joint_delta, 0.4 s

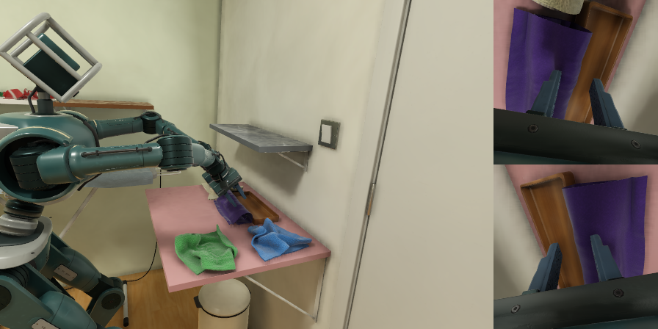R joints 99 16 -111 79 66 -59 -15, 636 -58 76, 59 0 -81, -81 -1 -59, 37. L joints 99 17 -111 79 66 -59 -16, 638 62 77, 59 0 -81, 81 0 59, 37. Torso joints 332. Base. Camera 230 -996 490, 40 88 -26, 91 -40 7

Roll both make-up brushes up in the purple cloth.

R501502510499541481472500 L501503510502540481474500 B500500500
